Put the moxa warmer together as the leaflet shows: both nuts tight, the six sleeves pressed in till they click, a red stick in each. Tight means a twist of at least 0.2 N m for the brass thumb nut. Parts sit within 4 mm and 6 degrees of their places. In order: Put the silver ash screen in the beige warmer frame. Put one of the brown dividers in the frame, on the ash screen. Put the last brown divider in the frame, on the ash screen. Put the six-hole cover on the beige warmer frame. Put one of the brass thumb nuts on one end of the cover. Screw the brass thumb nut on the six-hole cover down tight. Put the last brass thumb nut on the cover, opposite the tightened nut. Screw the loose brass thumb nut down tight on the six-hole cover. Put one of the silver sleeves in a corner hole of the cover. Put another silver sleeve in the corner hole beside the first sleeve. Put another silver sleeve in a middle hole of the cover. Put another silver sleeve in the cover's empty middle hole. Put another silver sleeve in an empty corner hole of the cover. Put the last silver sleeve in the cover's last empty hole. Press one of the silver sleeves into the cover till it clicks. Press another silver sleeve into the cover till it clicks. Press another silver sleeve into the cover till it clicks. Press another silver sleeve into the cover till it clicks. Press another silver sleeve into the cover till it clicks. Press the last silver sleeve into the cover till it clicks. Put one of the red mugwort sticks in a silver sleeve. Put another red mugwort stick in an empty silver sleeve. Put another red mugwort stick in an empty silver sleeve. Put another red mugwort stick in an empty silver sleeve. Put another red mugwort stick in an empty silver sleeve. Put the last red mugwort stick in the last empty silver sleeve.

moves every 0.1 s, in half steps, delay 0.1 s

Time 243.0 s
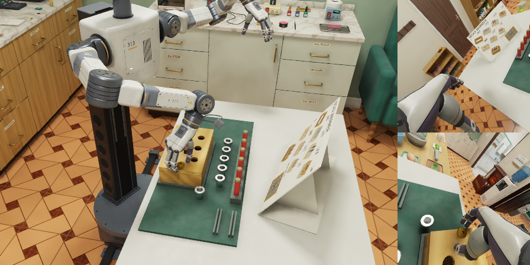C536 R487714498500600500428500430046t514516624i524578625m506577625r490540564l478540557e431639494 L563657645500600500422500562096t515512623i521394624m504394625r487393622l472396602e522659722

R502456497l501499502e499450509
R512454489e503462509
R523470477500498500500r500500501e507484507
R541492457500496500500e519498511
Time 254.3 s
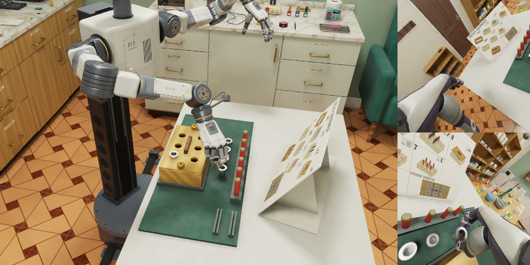C536 R512705501501600500545500410027t515525624i524568625m506568625r491540559l479540553e427630494 L563657646500600500422500562096t515512623i521394624m504394625r487393622l472396602e522659722

R419480542499522502500i499492498m500491497r500501498l500501498e466476494
R436498534499516502500
R462512520501510503500t501515496i499493498m500492497r499501499l500501499
R483516510
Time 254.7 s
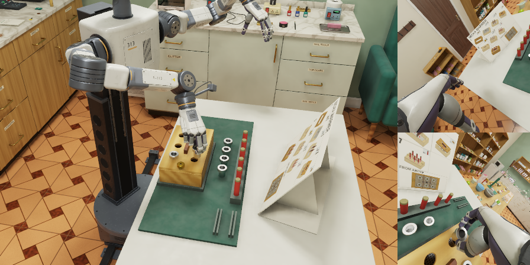C536 R499703508501600499533499406027t515525624i524567625m506568625r490541557l478541551e422627493 L562656645500600500422500562096t515512623i521394624m504394625r487393622l472396602e522659722

R492514504
R494508501t501514497i498494499r500502499
R497504501
hold
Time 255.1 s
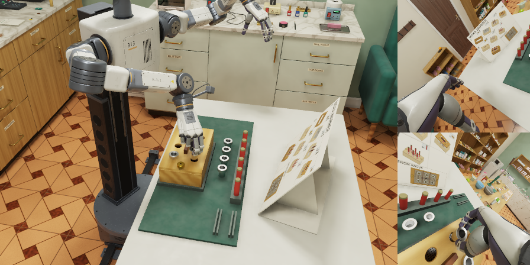C536 R498705508500600500533500406027t515525624i524567625m506568625r490543556l478542551e422628493 L563657645500600500422500562096t515512623i521394624m504394625r487393622l472396602e522659722

hold
Rt501513497m500493498
Rt501512497i500494498m500494498
Ri500495498
R500502500501502498500t501511497
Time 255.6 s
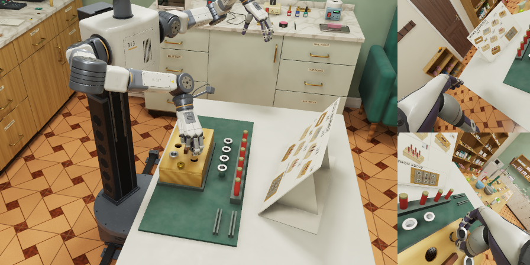C536 R498705509500600500533500406027t515525624i524567625m506568625r490543556l478542551e422628493 L563657645500600500422500562096t515512623i521394624m504394625r487393622l472396602e522659722

R502504501i499495499
R503514502499502497500t501514497i499494499m499493498
R503528502t501516496i499493498m499492497
R500536500501500498500t501517496
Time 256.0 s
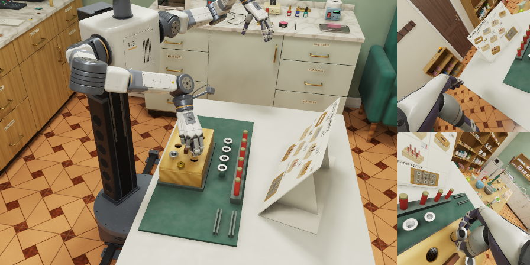C536 R498707509501600500532500405027t515525624i524567625m506568625r490543556l478542551e423630492 L563657645500600500422500562096t515512623i521394624m504394625r487393622l472396602e522659722

R500534500i499492498m500491497
R500524500
R500512500
hold
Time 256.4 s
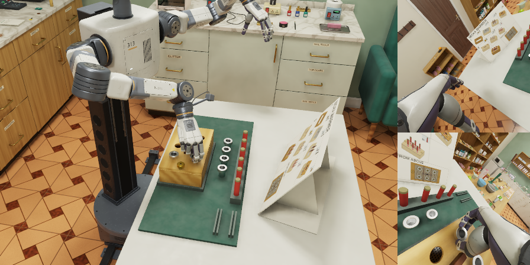C536 R498713509502600501532500405027t515525624i524567625m506568625r490543556l478542551e424633492 L563657645500600500422500562096t515512623i521394624m504394625r487393622l472396602e522659722

hold
Rt501512497i499495499m500494498
R500498500t500504499i500498499m500498499
R502496501t500499500i500501500m500501500
R502492501t500497500i500503500m500503500
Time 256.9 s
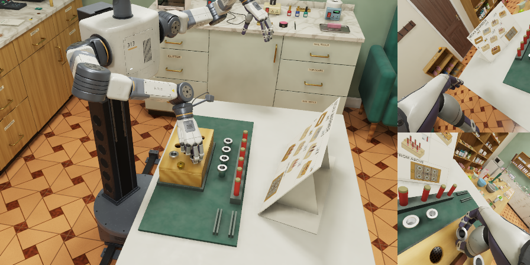C536 R498713509502600501532500405029t515524624i525568625m506568625r490543556l478542551e424633492 L563657645500600500422500562096t515512623i521394624m504394625r487393622l472396602e522659722

R500474500t500495500i500505500m500505500e497478505
R504458501t501491500i499510500m500509500r500498503l501498502
R535470502499494502500t500494500i499507500m500507500r500498506l501497503
R568496502499486502500r500499504l500498506
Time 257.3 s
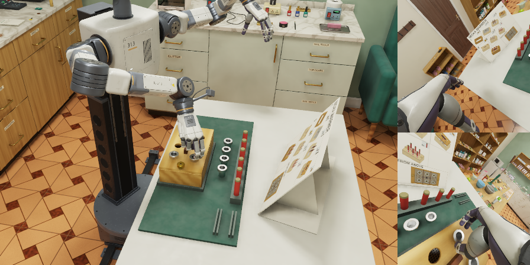C536 R501707509502600500533500406045t515517624i524576625m506577625r490541559l479540553e425629493 L562656646500600500422500562096t515512623i521394624m504394625r487393622l472396602e522659722

R592520504499476502500r500499503l500500504
R594534503499472502500r500500502l500500503
R575550502500474500500e548528518
R549558502500480500500r500500502l500500502
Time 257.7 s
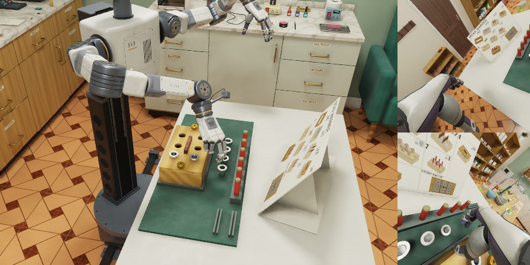C536 R520714510500600500550500413046t515516624i524577625m506578625r490541562l478539557e437634498 L563657645500600500422500562096t515512623i521394624m504394625r487393622l472396602e522659722

R523550501500486500500r500500502
R507536500r500500502
R503524499r500500502l501500501
R501514498498498499500
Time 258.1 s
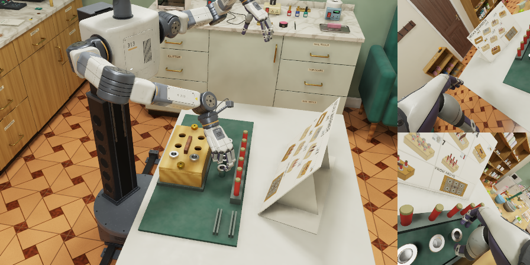C536 R523722510499600500555501417046t515516624i524577625m506578625r490541564l478539559e440639498 L563657645500600500422500562096t515512623i521394624m504394625r487393622l472396602e522659722

R500506500
Rr500500501
hold
hold
R502516501501500498500
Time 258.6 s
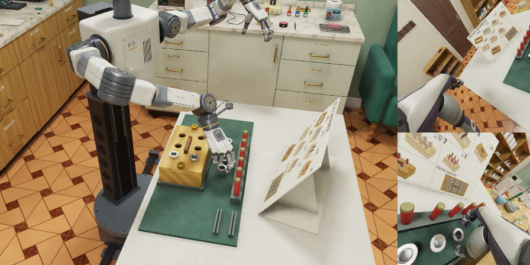C536 R523723510500600500556500417046t515516624i524577625m506578625r490541566l479539559e440640498 L563657645500600500422500562096t515512623i521394624m504394625r487393622l472396602e522659722

R501528503501502498500
R499522502
hold
R500502500
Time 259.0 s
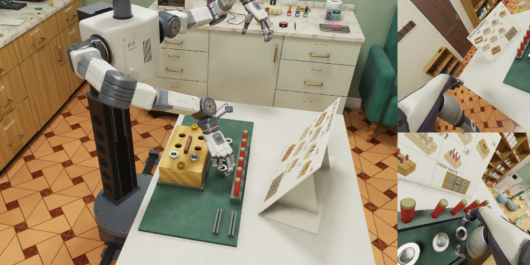C536 R523727510501600500555500417046t515516624i524577625m506578625r490541566l479539559e440643498 L563657645500600500422500562096t515512623i521394624m504394625r487393622l472396602e522659722

R500500500
Rt500506500i500495500m500494500
Rt500502500i500499500m500499500
Rt501508499i500497500m500496499r500500499l500500499
Rt500504500i500496500m500495500r500499500l500500501
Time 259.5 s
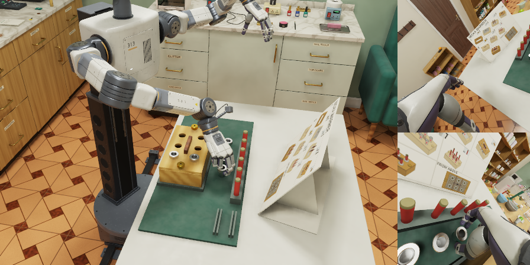C536 R523727510501600500555500417040t515519624i524574625m506575625r490541566l479539559e441643498 L563657645500600500422500562096t515512623i521394624m504394625r487393622l472396602e522659722

Rm500495500
Rt500502500i500496500m500496500r500500501l500500501
Rt500503500i500496500m501496500
hold
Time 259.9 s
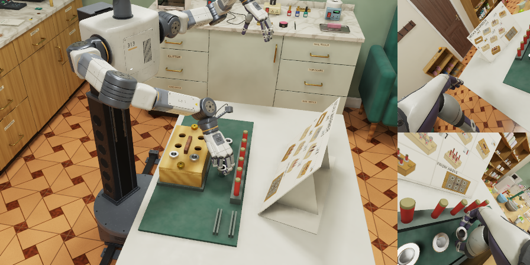C536 R523727510501600500555500417030t515524624i524569625m506569625r490540566l479539560e441643498 L563657645500600500422500562096t515512623i521394624m504394625r487393622l472396602e522659722

Rt500501500i499500500m500499500
Rt501507499i499498500m500497499r500500498l500500498
Rt501514497i499495499m499494498r500500497
Rt501516496i500493498m500493497l501500497
R500496500t501516496i500491498m500491497r500500497
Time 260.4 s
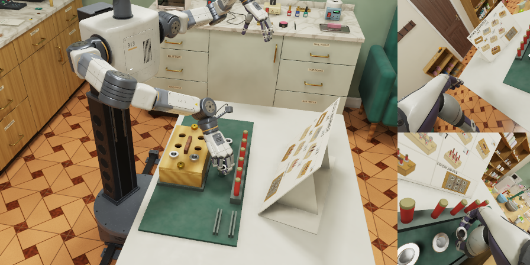C536 R523727510501600500555500417029t515525624i523569625m506569625r490540565l479539559e441643498 L563657645500600500422500562096t515512623i521394624m504394625r487393622l472396602e522659722

R499472502500504500500i499491498m500491497r500500497l501501497e497480501
R495442504500508500500e494464501
R483418508500514500500t501516496r500500497l500500498e486450500
R467410514500520500500r500500497l500500498e479448498
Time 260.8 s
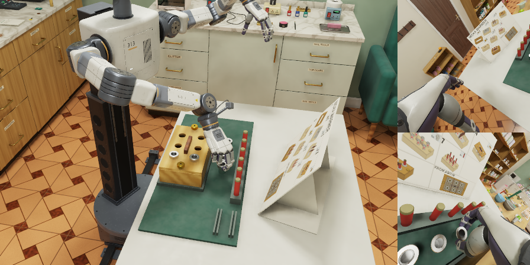C536 R522719510501600500552500414027t515526624i524568625m506568625r490540561l479540555e439636498 L563657645500600500422500562096t515512623i521394624m504394625r487393622l472396602e522659722

R448414523500526500500e474444499
R433428532502528501500r500501497l500501498
R419448537501530503500
R413464540499530502500
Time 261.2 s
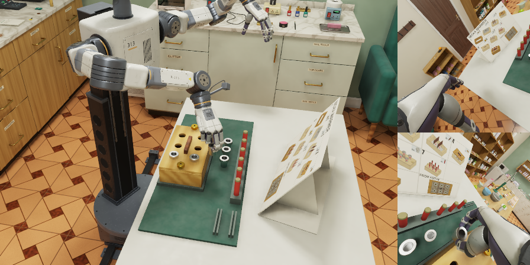C536 R510702516501600500535500406027t515526624i524568625m506568625r491541558l479540553e433626498 L563657645500600500422500563096t515512623i521394624m504394625r487393622l472396602e522659722

R407478541499528502500r499501499l500501498e478476497
R403490543501528503500e482482498
R416508540502524501500e491494499
R433524532502518501500r500502499
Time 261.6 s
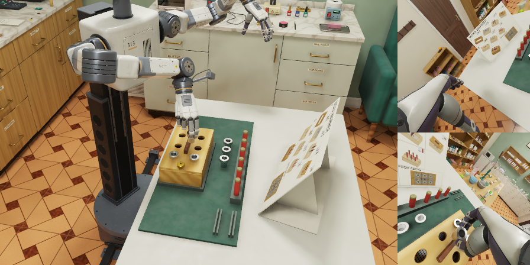C536 R490698525501600500515499401027t515526624i524568625m506568625r490542556l478542551e429623497 L563656645500600500422500562096t515512623i521394624m504394625r487393622l472396602e522659722

R459532518501510503500
R483530508501506503500
R496522502
R500514500
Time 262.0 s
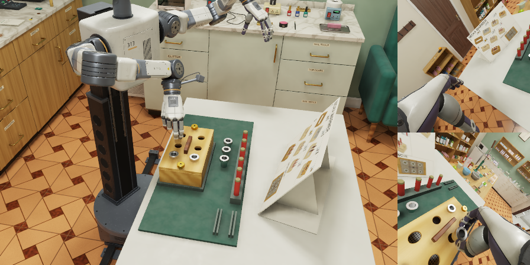C536 R483704528500600500507500400027t515526624i524568625m506568625r490543556l478542551e430626496 L563657645500600500422500562096t515512623i521394624m504394625r487393622l472396602e522659722

hold
R499502502
hold
hold
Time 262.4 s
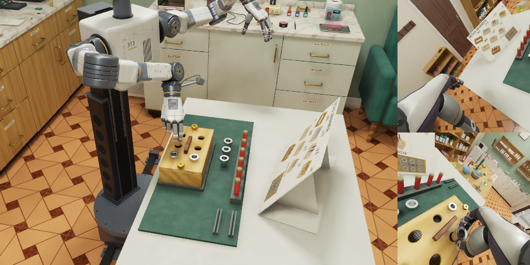C536 R483705528500600500507500400027t515526624i524568625m506568625r490543556l478542551e430626496 L563657645500600500422500562096t515512623i521394624m504394625r487393622l472396602e522659722

hold
R502502501500502500500
R502508501498502499500
R502522501
R500534500
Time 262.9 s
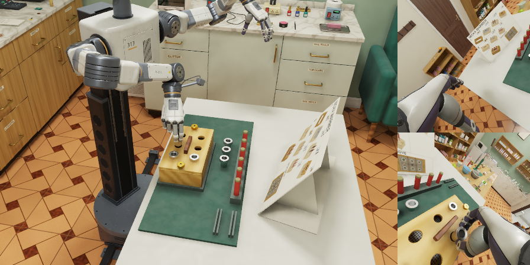C536 R483707529501600499507499400027t515526624i524568625m506568625r490543556l478542551e432628497 L563657645500600500422500562096t515512623i521394624m504394625r487393622l472396602e522659722

R500536500
R500532500
R500518500
hold
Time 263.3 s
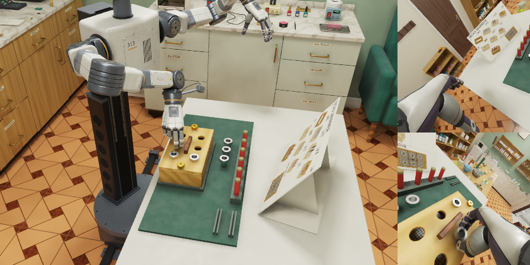C536 R483714529501600499507499400027t515526624i524568625m506568625r490543556l478542551e434632496 L563657645500600500422500562096t515512623i521394624m504394625r487393622l472396602e522659722

hold
Rt501512497i500494498m500494498
R500498500t500504499i500498499m500498499
Rt500499500i500501500m500501500
R500492500t500497500i499503500m500503500
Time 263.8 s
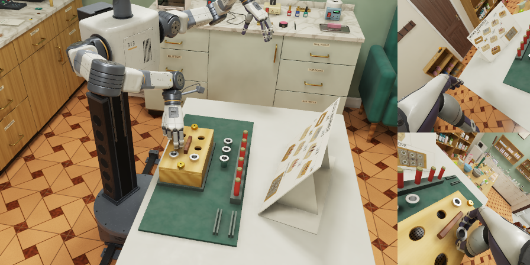C536 R483714529501600499507499400028t515525624i524568625m506568625r490543556l478542551e433632496 L563657645500600500422500562096t515512623i521394624m504394625r487393622l472396602e522659722

R502472501t500495500i499505500m500505500e495478504
R504454501t500492500i500509500m500509500r500498504l500499504e491466506
R528462497500494500500i500507500m500507500r500499503l500499503
R558478493500486500500t500496500i500504500m500504500r500498507l501498506
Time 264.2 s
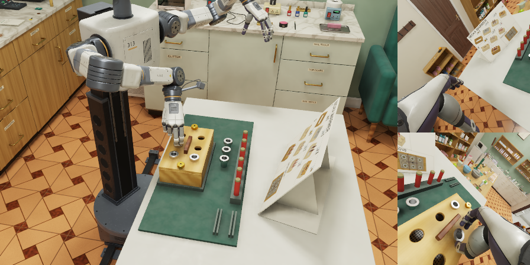C536 R484707529501600499507499400042t515519624i523575625m506575625r490542558l478541552e432627497 L563657645500600500422500563096t515512623i521394624m504394625r487393622l472396602e522659722

R582494490500476500500r500499504l500500503
R595504487502470501500r500500504l500500503
R597510488502466501500r500500502l500500502e530508516
R594516489500466500500r500500502e532508517
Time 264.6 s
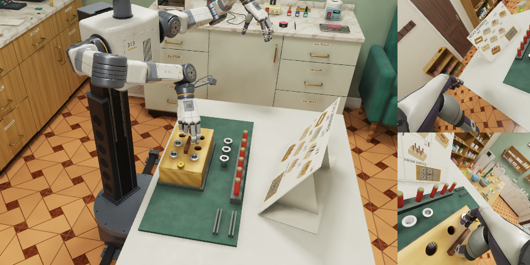C536 R499706527500600500522500403046t515516624i523578625m506577625r490541563l478540556e437628499 L563657645500600500422500562096t515512623i521394624m504394625r487393622l472396602e522659722

R590528488498466499500r500500502
R585540488498466499500r500500502l500500501
R569554491501472498500r500499501
R548558494501478498500r500499501
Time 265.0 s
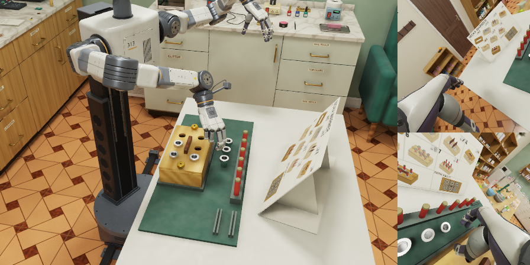C536 R521713524499600499548500412046t515516624i523578625m506577625r490541565l478540558e445634503 L563657645500600500422500562096t515512623i521394624m504394625r487393622l472396602e522659722

R524548497501486498500
R508534498l501499501e506514502
R500522500499498497500
R500512500498498499500
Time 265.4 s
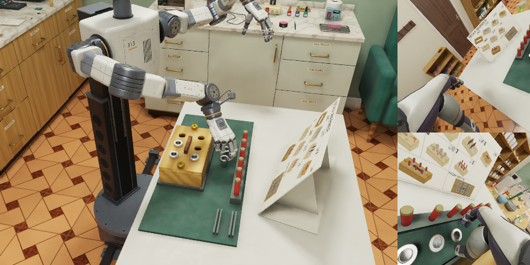C536 R525722523500600500555501417046t515516624i523578625m506577625r490540566l479539559e447639504 L563656645500600500422500562096t515512623i521394624m504394625r487393622l472396602e522659722

hold
hold
R500502500
hold
R500504500
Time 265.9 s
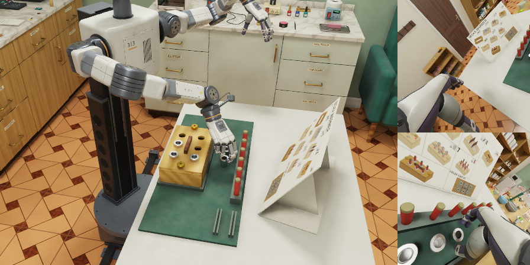C536 R526723523500600500556500417046t515516624i523578625m506577625r490540566l479539560e448639504 L563657645500600500422500562096t515512623i521394624m504394625r487393622l472396602e522659722

R500516500
R502528501
R502522501501502498500
hold
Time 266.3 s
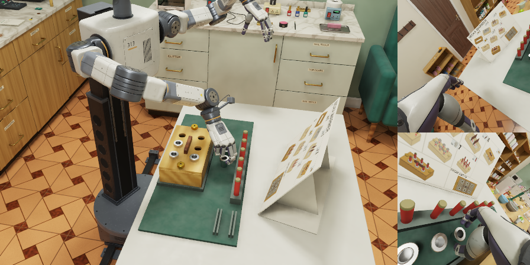C536 R526727523500600500556500417046t515516624i523578625m506577625r490540566l479539560e448642504 L563657645500600500422500562096t515512623i521394624m504394625r487393622l472396602e522659722

R500500500500500500500
hold
hold
Rt500506500i500495500m500494500
